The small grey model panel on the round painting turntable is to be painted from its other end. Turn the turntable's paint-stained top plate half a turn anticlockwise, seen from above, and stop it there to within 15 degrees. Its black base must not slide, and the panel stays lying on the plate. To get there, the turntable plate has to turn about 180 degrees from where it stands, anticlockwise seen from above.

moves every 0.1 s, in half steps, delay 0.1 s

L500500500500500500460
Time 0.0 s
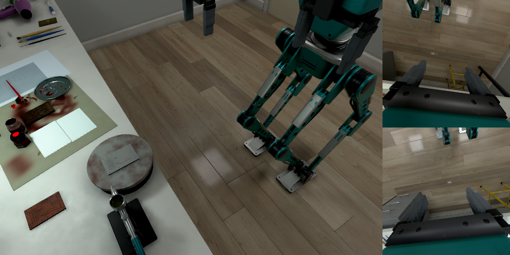C549 R498593422500600500553500415094e497549495 L556573351500600500553500415094e624529325

L484504495499496507460
L457510486499492517460
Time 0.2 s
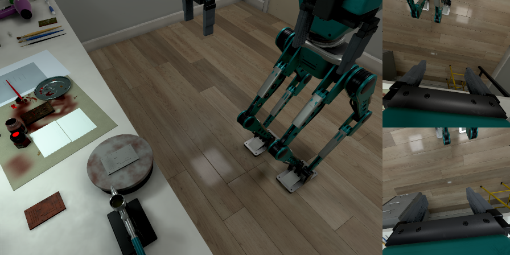C549 R498593422500600500553500415094e497549495 L554574351498600500554501416089e624529325

L431518477498488524460
L409526470497486529460
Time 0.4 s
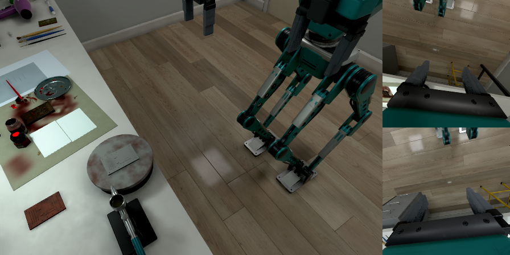C549 R498593422500600500553500415094e497549495 L547576348489599499557506418071e622531325

L398534464498486532460e469514500
L397538462496486533460
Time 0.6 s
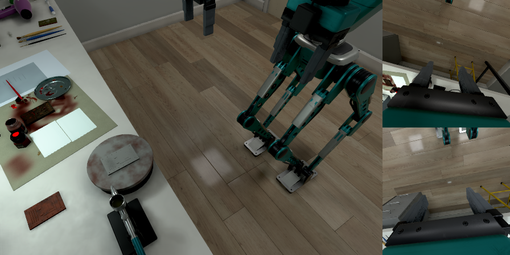C549 R498593422500600500553500415094e497549495 L536579344478598497561512421053e618532325

L398538464496484533460
L397540465496484533460
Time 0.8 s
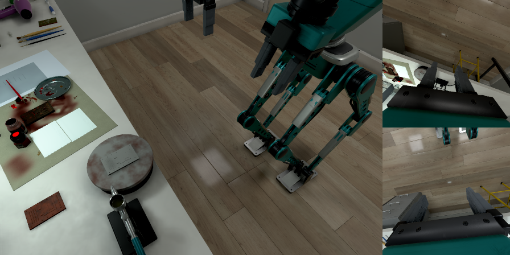C549 R498593422500600500553500415094e497549495 L525583340467594494564518425035e614535325

L398542464496484533465
L401544463496484533500e458528507
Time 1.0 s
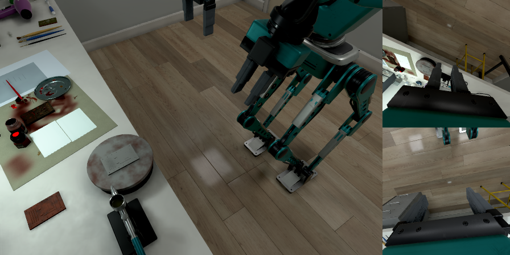C549 R498593422500600500553500415094e497549495 L513588336456589491565525429017e609539326

L402544465496486533500e458528510
L404546466495486535500e454536512
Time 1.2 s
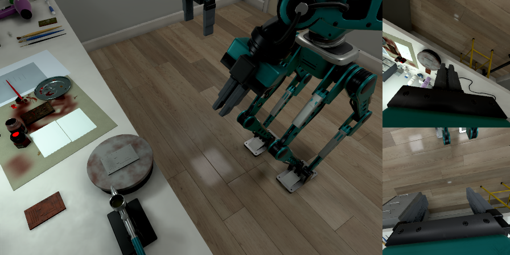C549 R498593422500600500553500415094e497549495 L503593332446583487566532432000e604542327

L404548466496484533500e451542517
L404548466496484533500e446546523
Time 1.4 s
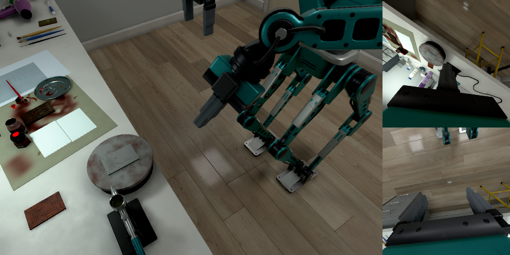C549 R498593422500600500553500415094e497549495 L492598328438576483566539435000e599546329

L407550466496484533500
L410552465496484533500
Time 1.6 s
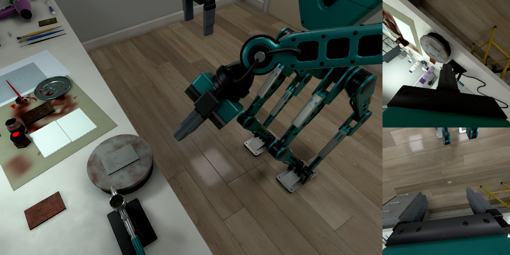C549 R498593422500600500553500415094e497549495 L482604324430568478564546439000e592552332

L420546469496486530500
L435540476496488527500
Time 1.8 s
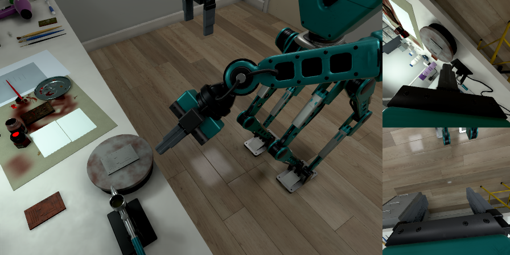C549 R498593422500600500553500415094e497549495 L473609321424560473562552441000e586559336

L454530483496492520500
L470522489500496510500
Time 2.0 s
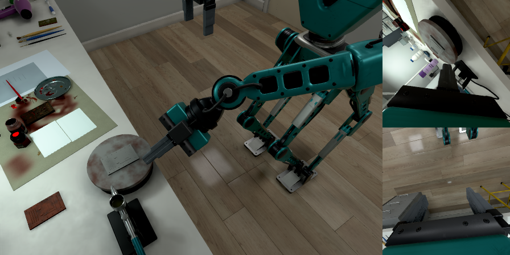C549 R498593422500600500553500415094e497549495 L467613319421553470560556443000e582565340

L484512495501498506500
L494506498
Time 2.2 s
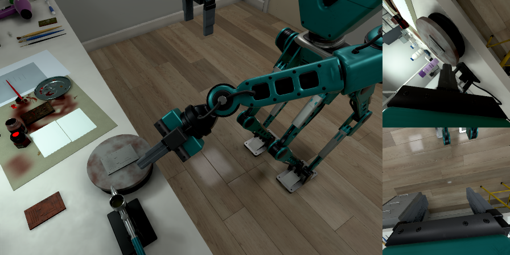C549 R498593422500600500553500415094e497549495 L465614318420552469559557443000e580566342

hold
hold
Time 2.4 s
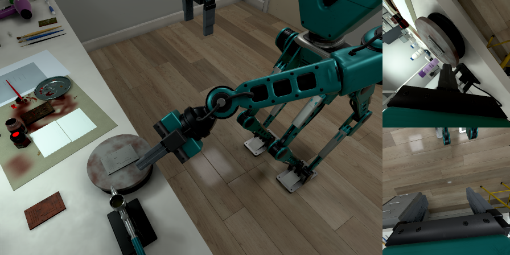C549 R498593422500600500553500415094e497549495 L465615318420551469559558443000e580567342

L500500500
L500506500
L498514499
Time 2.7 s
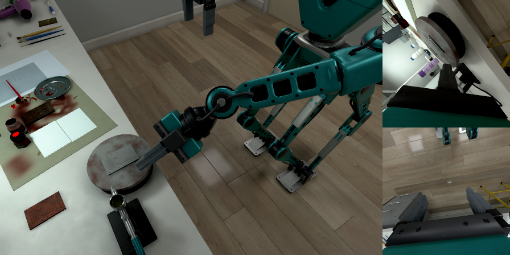C549 R498593422500600500553500415094e497549495 L465615318420551469559558443000e580567342

L498514499
L502510501
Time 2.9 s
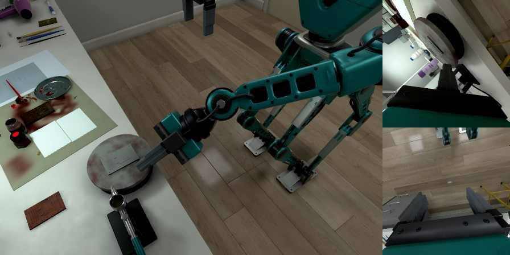C549 R498593422500600500553500415094e497549495 L465616318420551469559558443000e579568343

L506506512
L508504525e509496492
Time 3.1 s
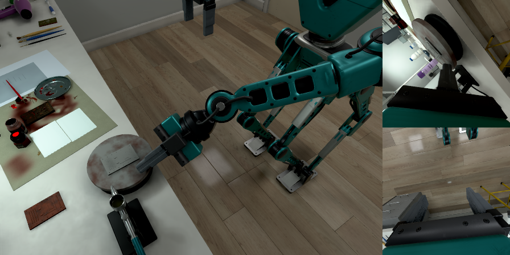C549 R498593422500600500553500415094e497549495 L465617319420551469559558443000e580568342

L507504536
L504504542
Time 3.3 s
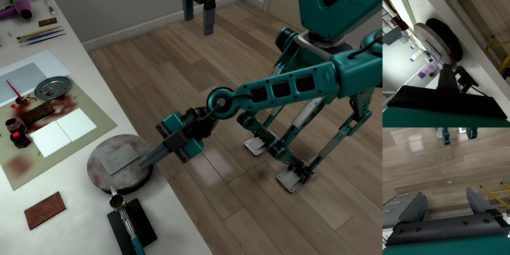C549 R498593422500600500553500415094e497549495 L466617322420551469559558443000e581568341

L499504546
L492504545
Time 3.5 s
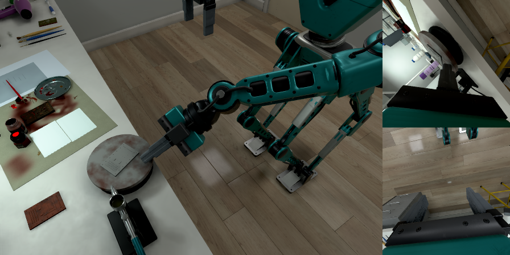C549 R498593422500600500553500415094e497549495 L467617326420551469559558443000e581569341

L485504544
L479504542
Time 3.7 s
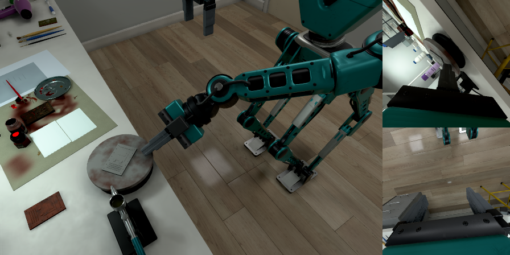C549 R498593422500600500553500415094e497549495 L465617331420551469559558443000e580569343

L474504535
L468504533e464498538
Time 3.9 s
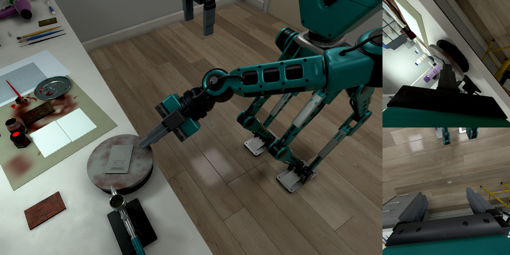C549 R498593422500600500553500415094e497549495 L463617335420551469559558443000e577570346

L470504524
L476502517
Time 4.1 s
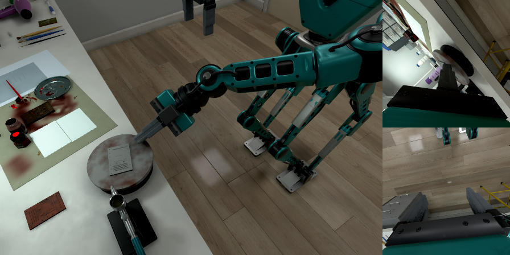C549 R498593422500600500553500415094e497549495 L459617339420551469559558443000e573569350

L485494509
L497486500
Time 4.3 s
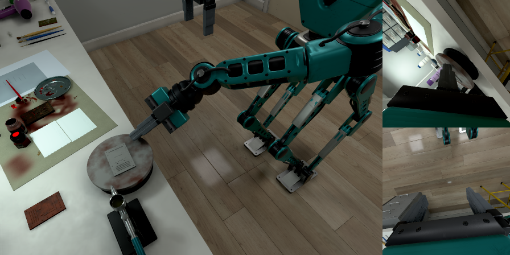C549 R498593422500600500553500415094e497549495 L457617340420551469559558443000e572569352

L525484479
L548490457
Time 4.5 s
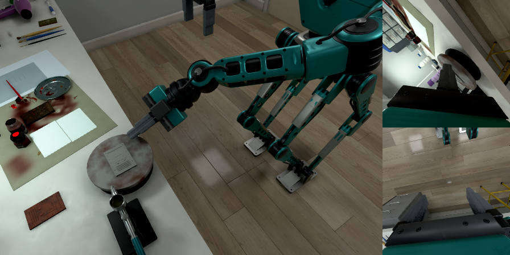C549 R498593422500600500553500415094e497549495 L457615340420551469559558443000e574568349

L546496437
L531500430e531488466
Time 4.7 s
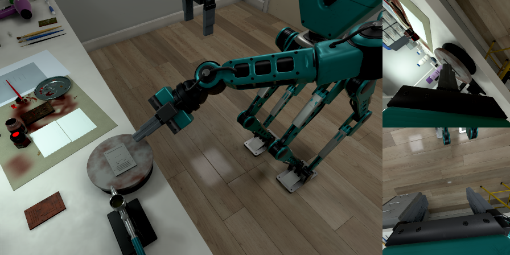C549 R498593422500600500553500415094e497549495 L463615334420551469559558443000e579568343

L511504426
L495506429
